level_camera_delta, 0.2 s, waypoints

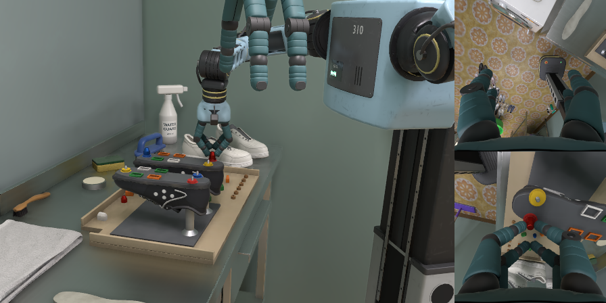R -27 332 1148, -1 99 17, -100 0 -5, 10, tips 18 -12 131, 19 13 131, -19 7 129, -19 -7 129. L 34 52 485, 0 100 0, -23 0 97, 112, tips 19 66 131, 19 -66 131, -19 -66 131, -19 66 131. Base. Camera 1413, 1 28 96, 100 -3 0

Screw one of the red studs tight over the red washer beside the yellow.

R515502492500619499490t500505498i500492497m500499499r500502499 L500500501 B500500500
